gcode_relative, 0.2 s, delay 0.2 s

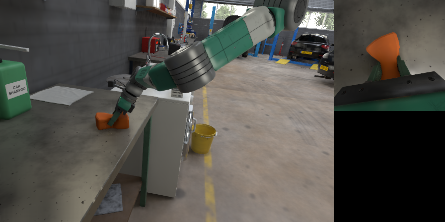R 538 -23 905, 50 13 -85, 26 -97 1, 38. Base. Camera 217 728 1298, 11 -92 -38, -98 -16 9

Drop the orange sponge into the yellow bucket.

G91 G1 X3.1 Y9.3 Z-0.8 A0.0 B0.0 C0.0 S36.2
